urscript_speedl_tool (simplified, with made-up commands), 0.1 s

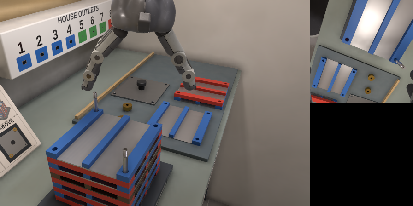R -20 236 490, -3 100 1, -100 -3 1, 152, tips 0 -101 171, 30 99 173, 0 99 173, -30 98 173. Base. Camera 462, 2 51 86, 100 -4 0

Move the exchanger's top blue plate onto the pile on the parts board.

speedl(in_tool([0.198, 0.103, 0.016, 0.01, 0.05, 0.71]), a=5)
rq_move(0)
set_thumb([0.000, 0.000, 0.000])
set_index([0.000, 0.000, 0.000])
set_middle([0.000, 0.000, 0.000])
set_ring([0.000, 0.000, 0.000])
set_base([0.000, 0.000, 0.00])
